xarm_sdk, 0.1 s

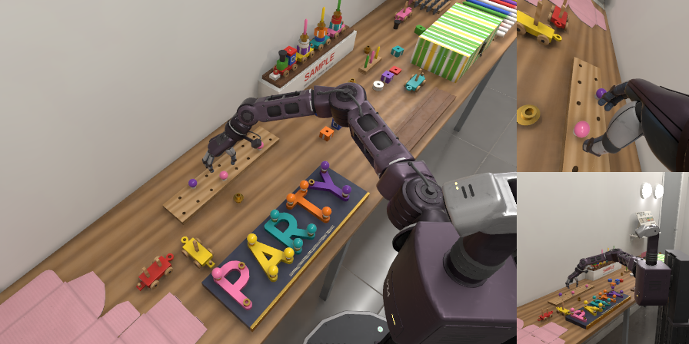R 510 -456 87, 0 0 -100, 94 35 0, 54, tips 12 6 105, 20 72 106, 6 72 105, -8 34 55, -18 33 50. Base. Camera 370 271 994, 3 -61 -79, -100 -4 -1
arm.set_servo_cartesian([510.3, -456.5, 87.0, 180.0, -0.2, 110.5])
arm.set_gripper_position(567)
arm.move_thumb(12.1, 6.0, 104.7)
arm.move_index(20.4, 72.3, 105.7)
arm.move_middle(5.7, 72.3, 105.4)
arm.move_ring(-8.0, 33.6, 55.1)
arm.move_little(-17.8, 32.5, 49.7)
base.move(0.0, 0.0, 0.0)

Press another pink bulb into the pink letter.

arm.set_servo_cartesian([509.5, -455.9, 87.4, 180.0, -0.2, 110.5])
arm.set_gripper_position(568)
arm.move_thumb(12.1, 6.1, 104.7)
arm.move_middle(5.7, 72.2, 105.4)
arm.move_ring(-8.1, 33.6, 55.2)
arm.move_little(-17.7, 32.6, 49.8)
base.move(-0.1, -0.1, 0.0)
